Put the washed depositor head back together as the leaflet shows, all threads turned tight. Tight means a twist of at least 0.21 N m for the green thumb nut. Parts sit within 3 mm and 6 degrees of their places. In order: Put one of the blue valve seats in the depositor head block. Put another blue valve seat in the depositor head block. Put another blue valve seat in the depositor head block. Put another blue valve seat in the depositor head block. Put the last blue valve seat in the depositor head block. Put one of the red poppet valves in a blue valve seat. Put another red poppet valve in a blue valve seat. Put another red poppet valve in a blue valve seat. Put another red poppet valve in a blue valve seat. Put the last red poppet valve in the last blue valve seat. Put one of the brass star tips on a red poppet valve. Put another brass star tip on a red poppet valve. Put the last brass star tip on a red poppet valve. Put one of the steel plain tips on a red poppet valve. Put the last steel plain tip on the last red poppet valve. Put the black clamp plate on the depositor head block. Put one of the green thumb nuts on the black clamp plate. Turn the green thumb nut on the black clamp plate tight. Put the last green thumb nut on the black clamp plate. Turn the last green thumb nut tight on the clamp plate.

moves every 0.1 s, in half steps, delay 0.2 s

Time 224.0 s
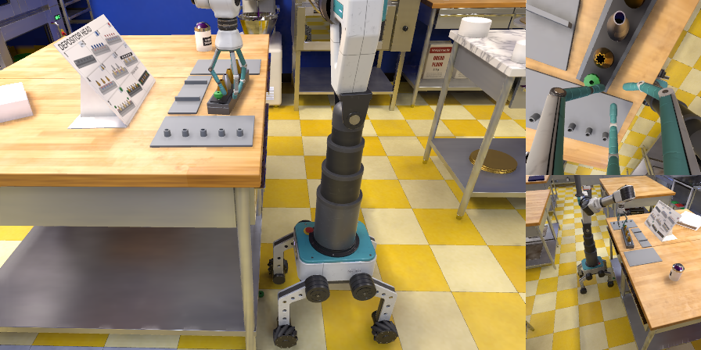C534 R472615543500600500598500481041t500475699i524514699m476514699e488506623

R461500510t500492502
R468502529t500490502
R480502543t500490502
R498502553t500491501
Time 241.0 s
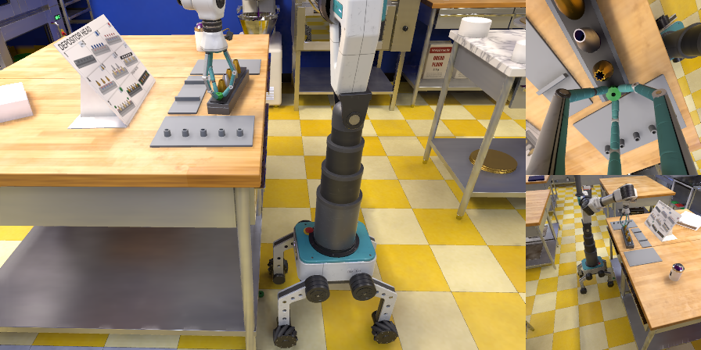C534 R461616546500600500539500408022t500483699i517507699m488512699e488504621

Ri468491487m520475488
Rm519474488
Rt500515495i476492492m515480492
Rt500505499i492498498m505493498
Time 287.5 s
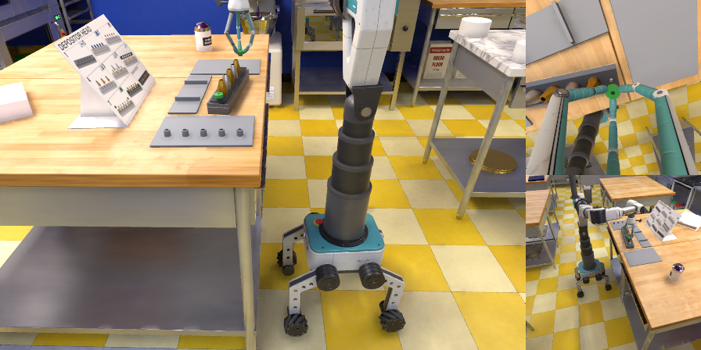C534 R477603626500600500576500565023t500480699i516508699m486507699e552519672

R493534497500468500500
R495532497
R499524496500492502500
hold
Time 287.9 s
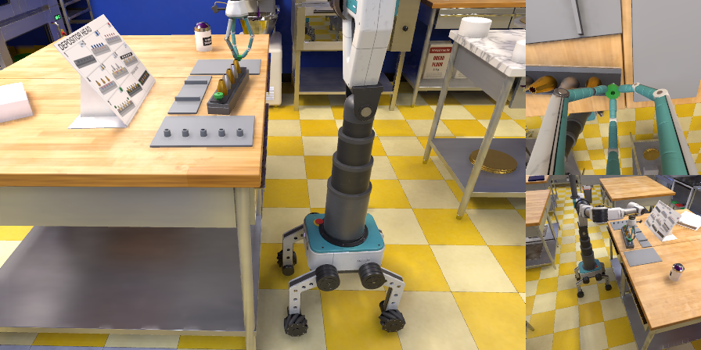C534 R475608625500600500560500580023t500480699i516508699m486507699e549518671

hold
hold
R502498498500500500500
hold
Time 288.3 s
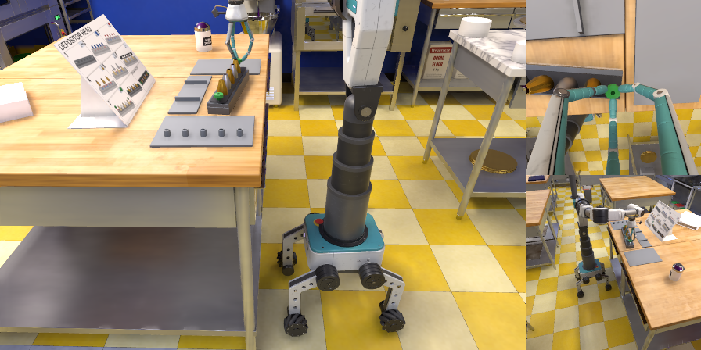C534 R474611625500600500558500582023t500480699i516508699m486507699e548519671

hold
R502500500
R502502502
R502504502
R502504500
R502506498
R502506498
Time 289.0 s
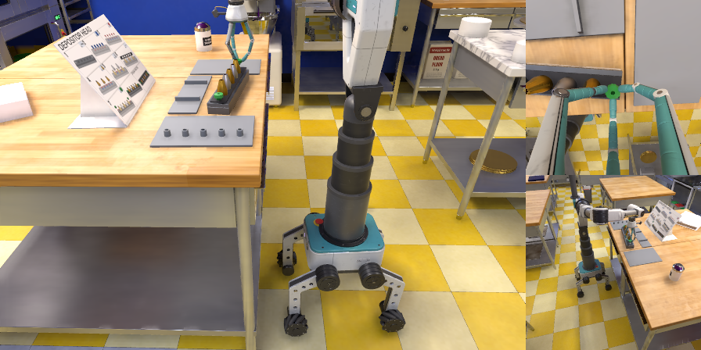C534 R474611626500600500558500582023t500480699i516508699m486507699e548519671

hold
hold
R498500498
R497498496
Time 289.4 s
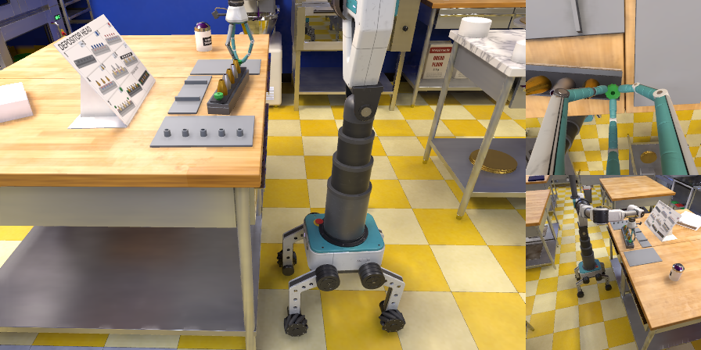C534 R474612626500600500558500582023t500480699i516508699m486507699e548520671

R497498496
R497498496500500500500
hold
hold
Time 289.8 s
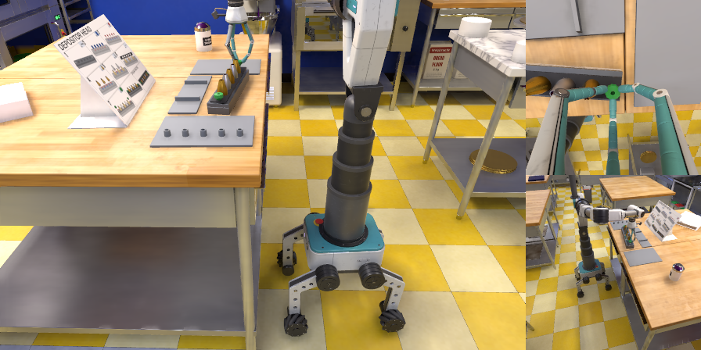C534 R474612626500600500558500582023t500481699i516508699m486507699e548519671

hold
R500502498
R500506498
R500510498
R500510498
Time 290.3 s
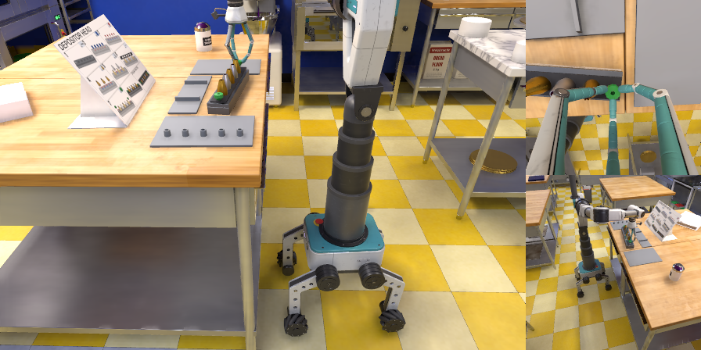C534 R474613626500600500558500582023t500481699i516508699m485507699e547519671

hold
hold
Rt500514496i489489495m514488493
hold
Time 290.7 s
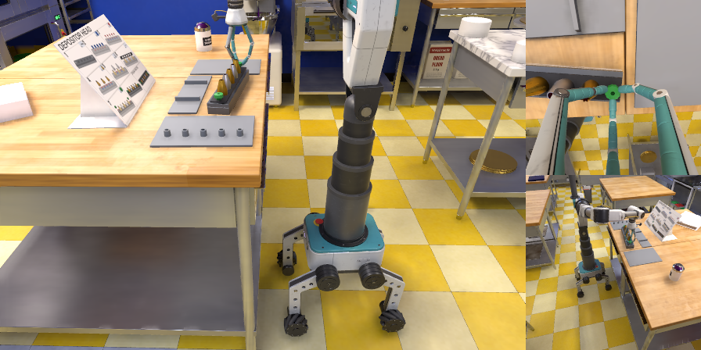C534 R474614626501600500558500582023t500481698i515509699m485507700e547519671

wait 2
R499498496500508500500
R499498496500544500500
R499498496500586500500e500502500
R497498496500622502500
R498500498500640502500
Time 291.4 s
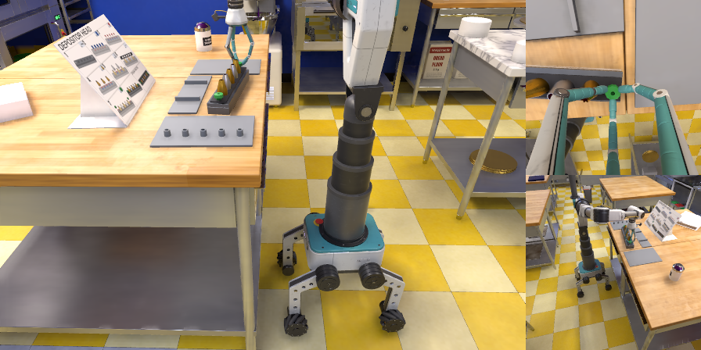C534 R474614625501600500562500578023t500481698i516509699m485507699e547519671

R498498498500646502500i490488495
R498498498500640500500
R498498498500604500500
R498498500500562500500
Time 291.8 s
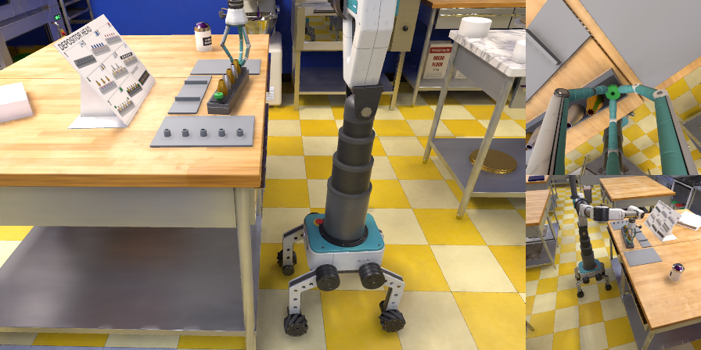C534 R474614625500600500598500522023t500481698i516509699m485508699e547517670

hold
hold
hold
hold
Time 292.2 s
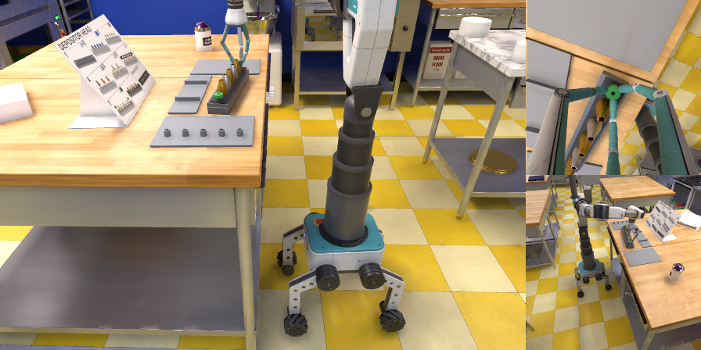C534 R474614625500600499597499478023t500481698i516509699m485508699e546514669

Rt500510497i491491497m511490496
R502498500502498500500t500504499i497497499m504497499
R512498500502494500500t500499500i501500500m499500500
R524500500502492500500i501500500m499500500
R526500500500492500500t500498500i502500500m499500500
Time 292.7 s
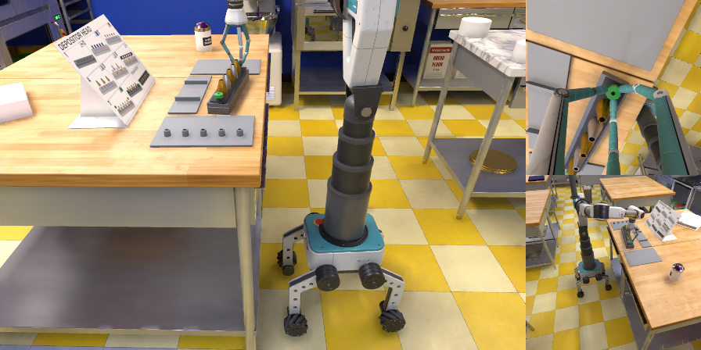C534 R474614625500600500597499477024t500481699i517510699m485509699e546514669

R522498499t500499500i503502500m498501500
R514498498500498500500t500499499i505503500m494504500
Rt500499499i505504500m493505500
Rt500499499i504503500
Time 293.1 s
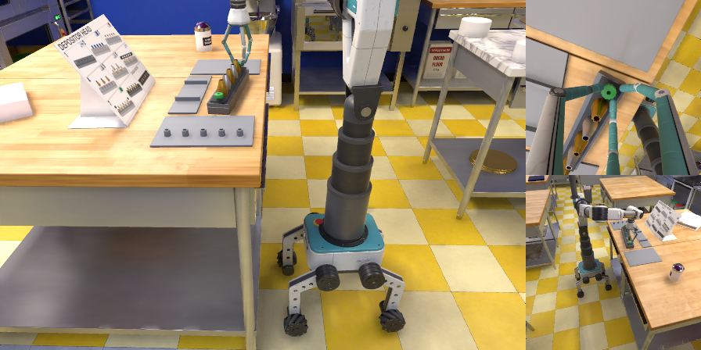C534 R476614625500600500598500480034t500472700i519510699m482510699e549516671

Rm497502500
R504498499
R510498511t500502500
R519498521
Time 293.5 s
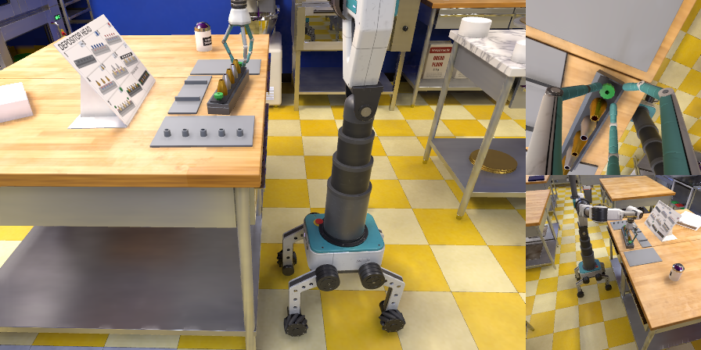C534 R477614625500600500598500480045t500469699i524514699m476514699e550517671

R530498524t500503500
R537498517t500504500
R538498500t500503500e536532513
R536498485t500502500e527518508
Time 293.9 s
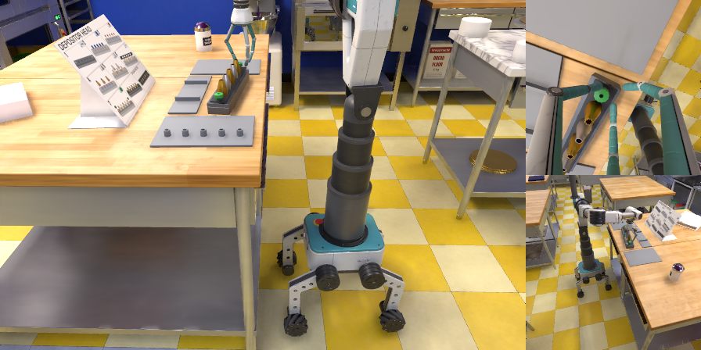C534 R480614629500600500598500480045t500470699i524514699m476514699e554520673

R530498469
R518498459
R503498455t500499500
R489498451
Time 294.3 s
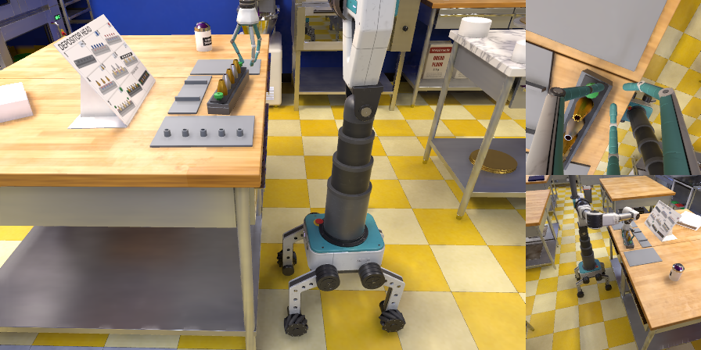C534 R485614627500600500598500480043t500472699i524514699m476514699e558524674

R474498459t500496501
R464498473t500495501
R458498492t500493502
R459500508t500491502
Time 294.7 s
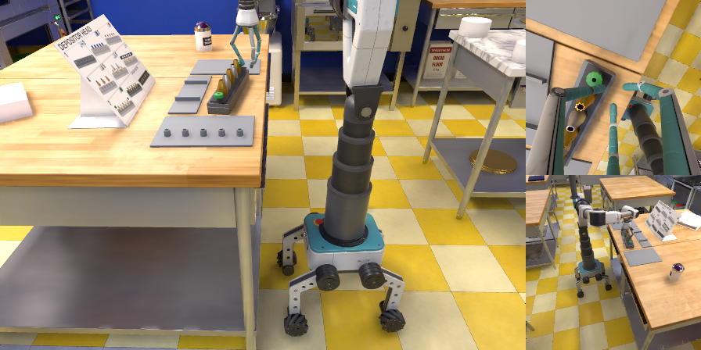C534 R484614621501600500598500480040t500477698i524514699m476514699e553522673

R466500527t500489502
R478500542t500489502
R496500553t500490502
R513500549
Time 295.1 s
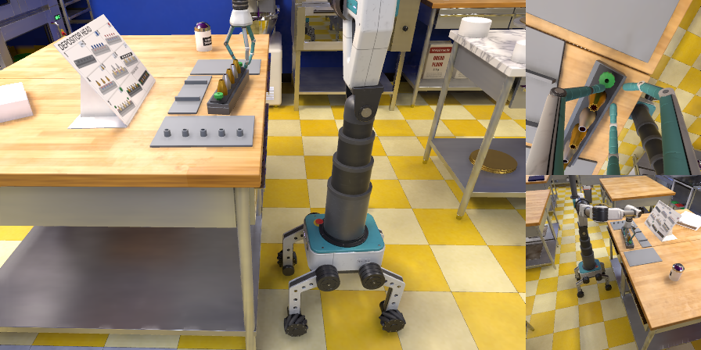C534 R478614620500600499598500481044t500471700i524514699m476514699e548518671

R527498534t500502500
R535498517t500506499
R538498498t500506499
R538498482t500504499e525518506
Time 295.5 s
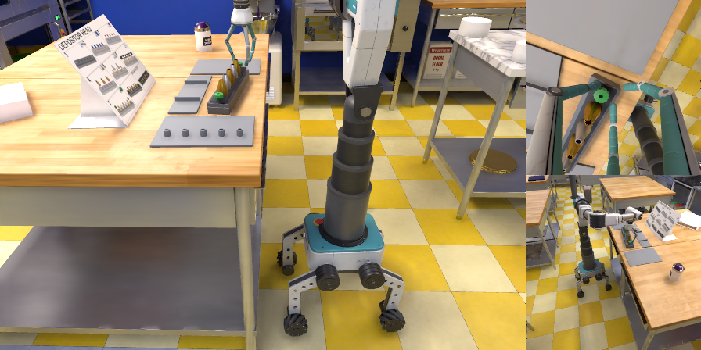C534 R480615629500600499598500480047t500466701i524514699m476514699e554525674

R530496469
R518498459
R501498455
R487498451
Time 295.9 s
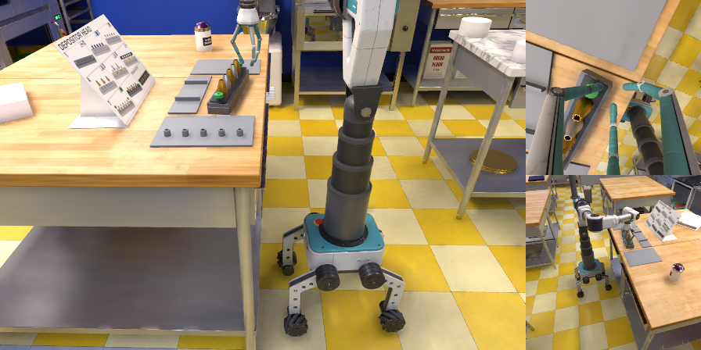C534 R485615627500600500598500480044t500471700i524514699m476514699e559529675

R472498460
R464498473t500495501
R458498490
R459500508t500491502
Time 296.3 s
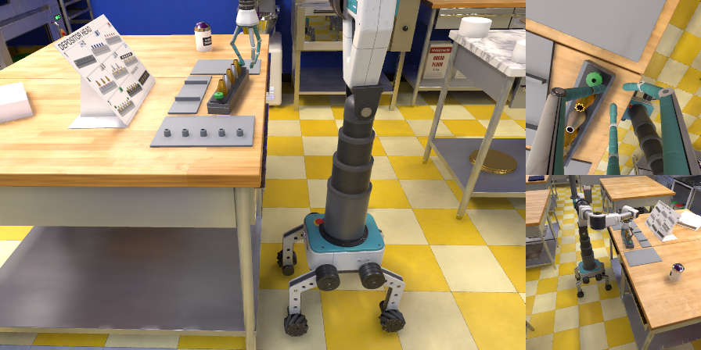C534 R484615621501600500598499480040t500477698i524514699m476514699e554527674

R466500527t500489502
R478500542t500489502
R496500553t500489502
R514502551
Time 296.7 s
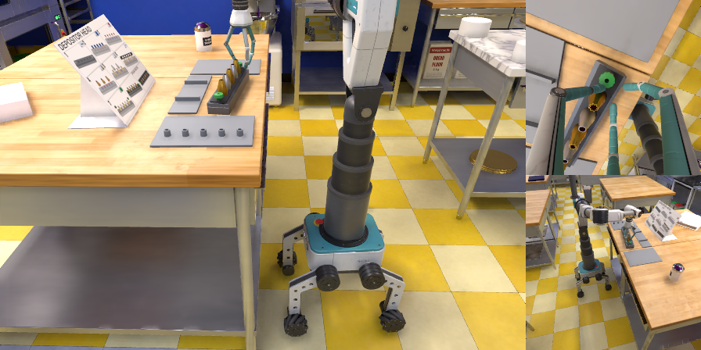C534 R478614620500600499598500481043t500472699i524514699m476514699e548521672

R523498535t500502500e542594524
R529498516t500505499e536644523
R531498502t500506499e524672513
R535498489e521656505
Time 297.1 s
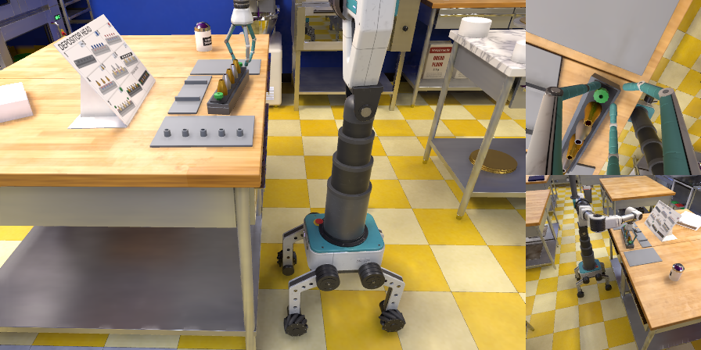C534 R480615629500600499598500480047t500466701i524514699m476514699e554530675

R531498479e510594499
R523496466t500501500e504514501
R512496458
R499496452e477364493
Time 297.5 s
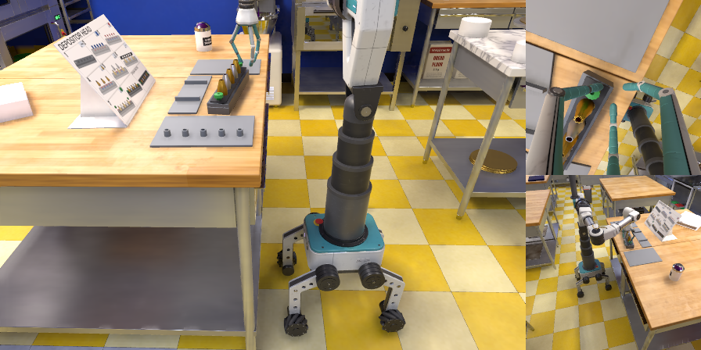C534 R485615628500600499598500480044t500471700i524514699m476514699e558552677

R483496452t500498500
R468496462
R460500478t500495501
R457500498t500493501
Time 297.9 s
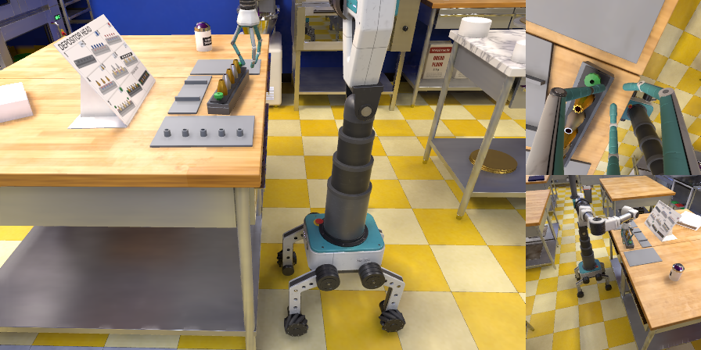C534 R485615622500600501598500480041t500476699i524514699m476514699e555534676

R462500516t500491502
R471500535t500489502
R484500541t500491502
Rt500494501
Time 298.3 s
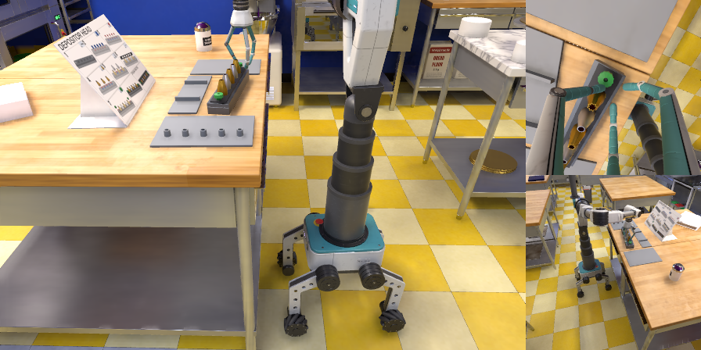C534 R479615620501600500598499481042t500475699i524514699m476514699e548523672

R501500518
Rt500503500
Rt500505499
Rt500505499
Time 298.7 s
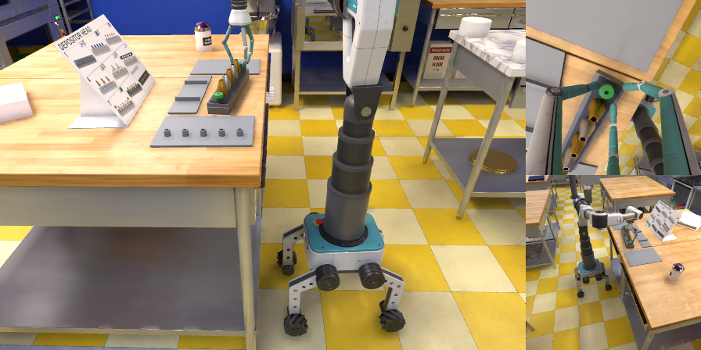C534 R477615626500600499598500480047t500466700i524514699m476514699e550526674

hold
Rt500504499
R504496497t500505499
R509496509
R517496520t500505499
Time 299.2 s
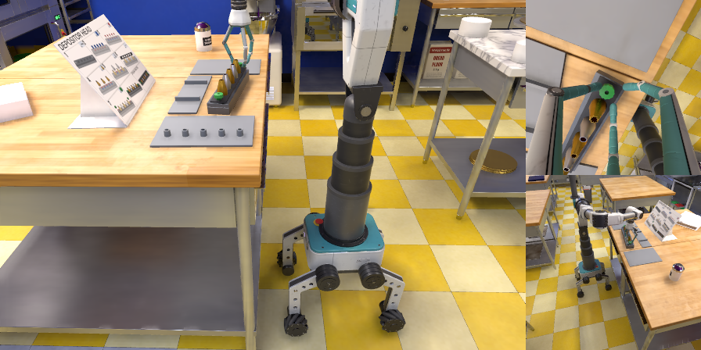C534 R477615625500600500598500480046t500469700i524514699m476514699e550525673

R530498524t500506499
R537498519t500507499e546674522
R539500502e536674513
R536500487e516636500
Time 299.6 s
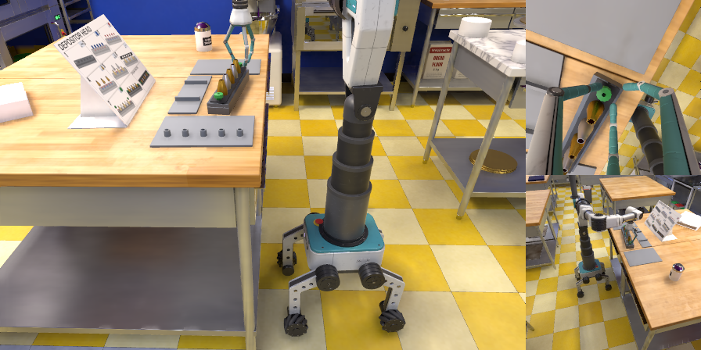C534 R479615628500600500598500480045t500469700i524514699m476514699e554531675

R528498472t500499500e504554497
R520496461t500497500e496474501
R506496457t500497501e486390498
R491498453t500497501e470352488
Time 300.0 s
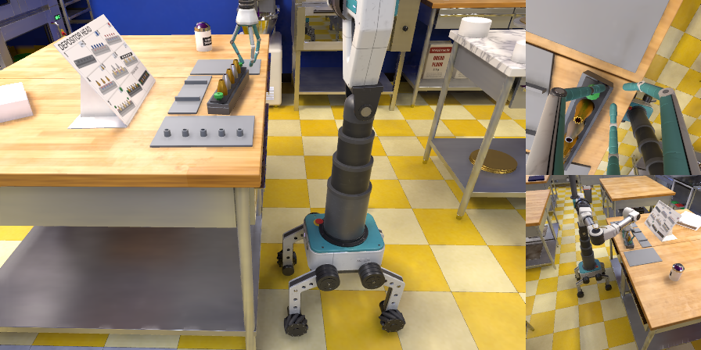C534 R485615628500600499598500480041t500475699i524514699m476514699e558553677

R476498459t500495501
R463500471
R458500488t500493501
R459500508t500491502
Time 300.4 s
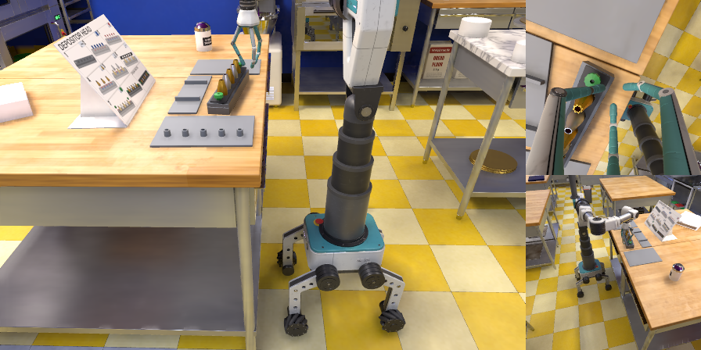C534 R485615622500600501598500480041t500476699i524514699m476514699e554531675

R468500527t500490502
R478500542t500491502
R495500551
R513500549
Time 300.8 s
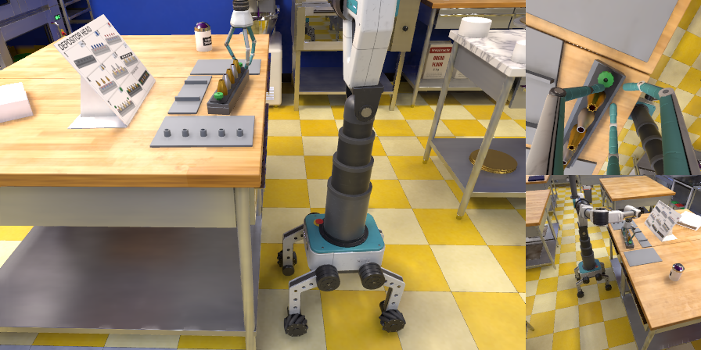C534 R479615620501600500598499481043t500473699i524514699m476514699e548523672

R527498534t500502500e550624527
R535498519t500504499e543666520
R536498501t500505499e534666511
R536498487t500504499e518632499
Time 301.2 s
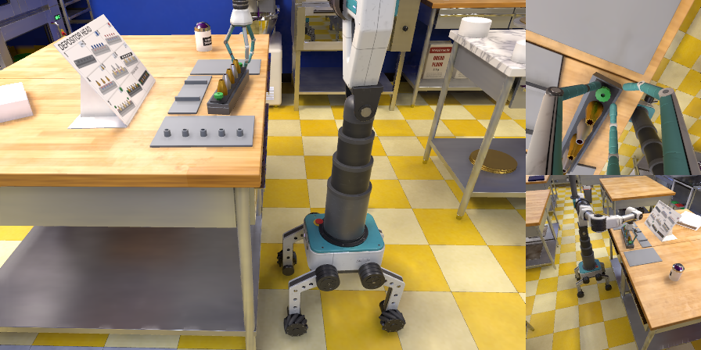C534 R479615628500600499598500480047t500466701i524514699m476514699e554533676

R528496472e506550499
R518496461e496468501
R505496455e481378497
R490496449e470340488
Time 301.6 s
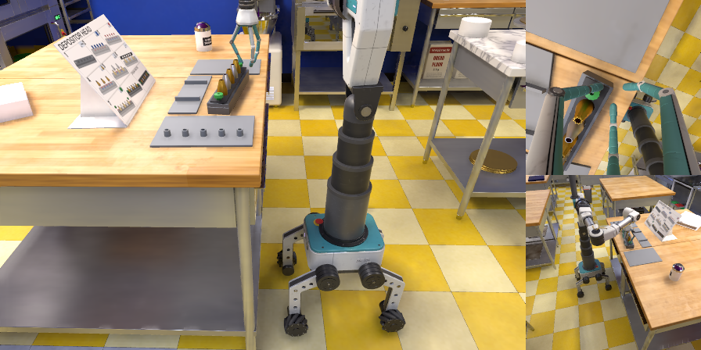C534 R485615628500600499598500480044t500471699i524514699m476514699e558554677

R475496457e461348480
R463500469t500495501e456396476
R458500488
R458500506t500492502
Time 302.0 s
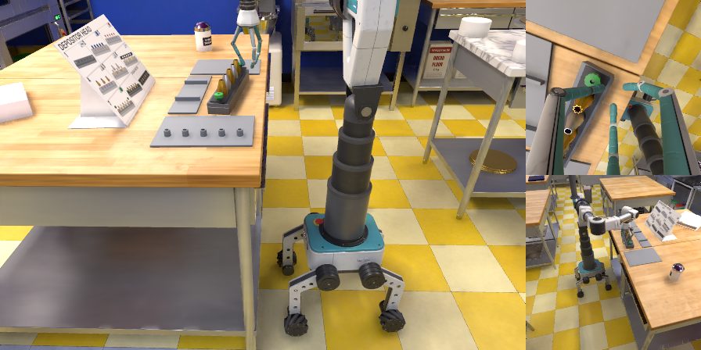C534 R485615622500600501598500480041t500476699i524514699m476514699e554531675

R465500525t500490502
R478502540t500490502
R487502538t500490502
R496502531
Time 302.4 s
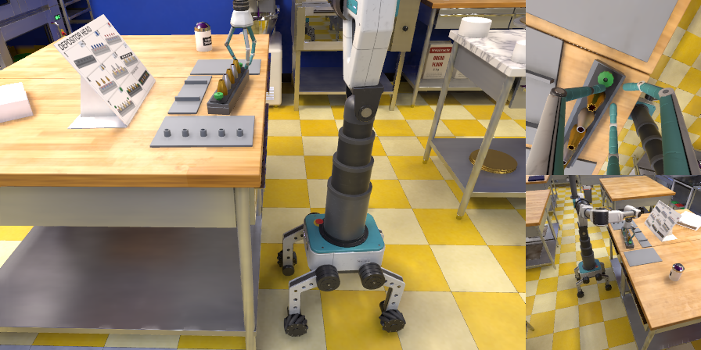C534 R479615620501600500598499481041t500476699i524514699m476514699e548522672

Rt500501500
Rt500504499
Rt500505499
Rt500504499
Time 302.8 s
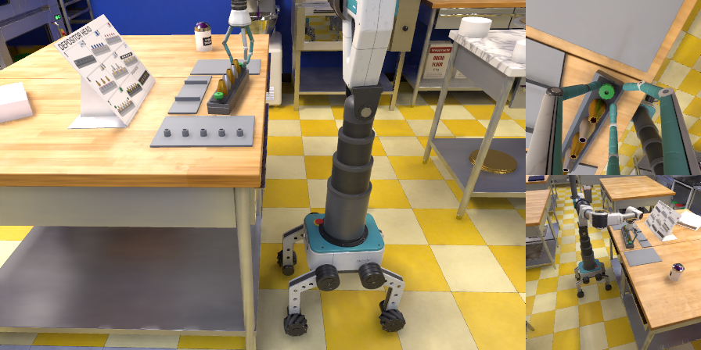C534 R477616626500600499598500480047t500466701i524514699m476514699e550525674

Rt500504499
Rt500505499
R497498496t500502499m501499500
R485500496t500507498i493496498m508495498
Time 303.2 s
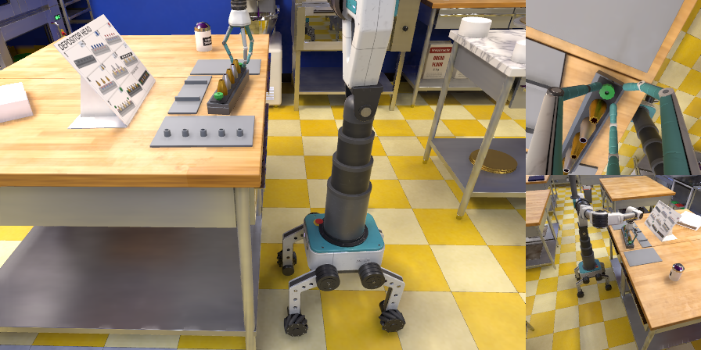C534 R477615626500600500598500480046t500469700i524514699m476514699e550525673

R479500495500480500500t500515496i484491495m517490495
R481500497500440500500t500521494i476486492m524486491
R492498497500402500500t500499502i506504503m493504503
R496496499500376502500t500495503i511505504m489505503
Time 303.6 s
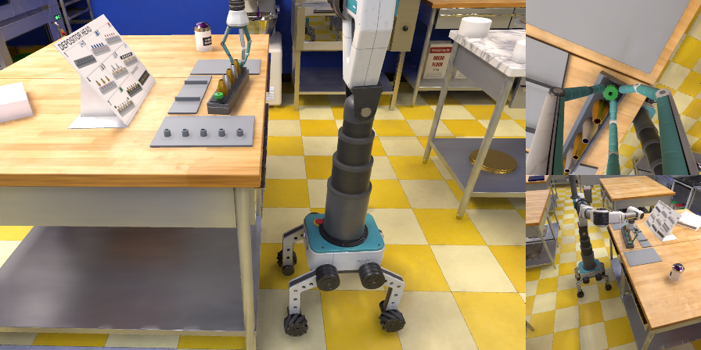C534 R475616625501600500599499485023t500477697i513508696m486509697e548522672

R498498498500364502500t500494503i512504504m488505503
R500498498500360502500i504502501m496502501
R504498497500378500500t500506500i495497500m504497500e505524507
R504498497500418500500t500507499
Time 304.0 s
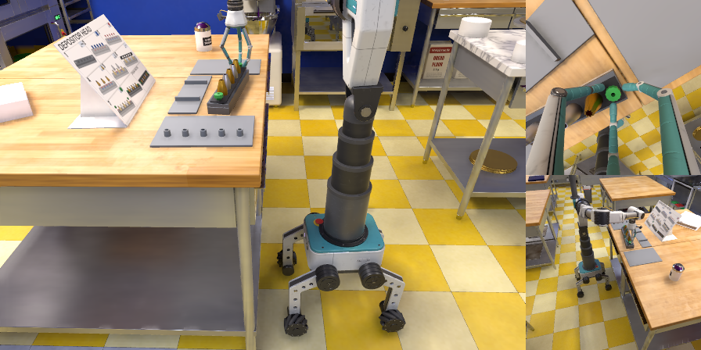C534 R474616625500600500588500547042t500473700i524514700m476514700e547522672

R502498498t500507499i495497499m505497499
R502498498500484500500t500506500i495497500m505497500
R502496498500514500500t500501500i495497500m505498500
R502496498500560500500t500499500i499500500m504498500
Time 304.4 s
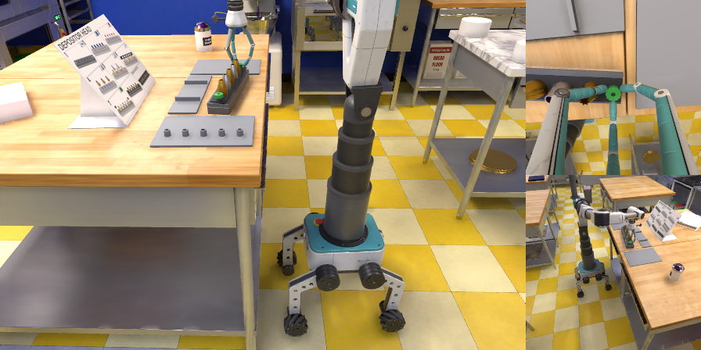C534 R474616625500600500559500581029t500480700i518510700m481511699e547524672

R502498498500602500500t500506498i494497498m504498498
R502498498500630500500t500515496i484492494m513491495
R502498498500642500500t500519494i480488492m518486492e504500501
R502496498500646500500
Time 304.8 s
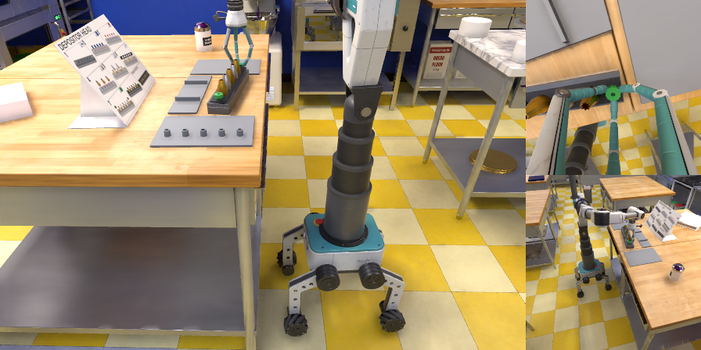C534 R474616625500600500581500558025t500481700i516509700m485511699e547523672

R502496498500626500500t500510497i490494496m509492496
R502496498500586500500t500501500i499500500m500499500
R502496498500524500500t500499500i501501500m499500500
R502496498500456500500t500498500i501501500m498500500
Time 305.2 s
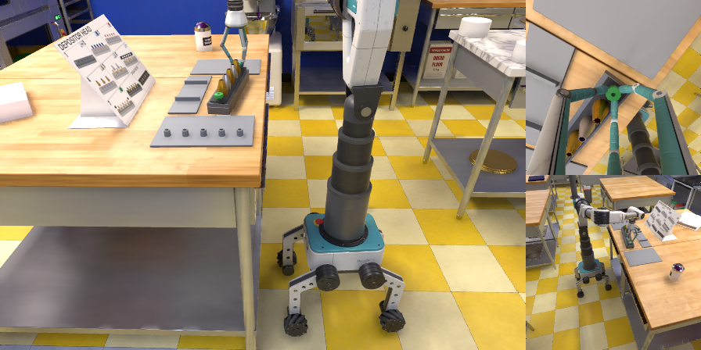C534 R474616625500600500599500489023t500482700i516509699m486511699e547522672

R502498500500402500500t500498500i501501500m497500500
R502498498502372502500t500497500i502501500m497501500
R502498498500360502500t500494500i505502500m495502500e505526507
R504498497500356500500m496501500
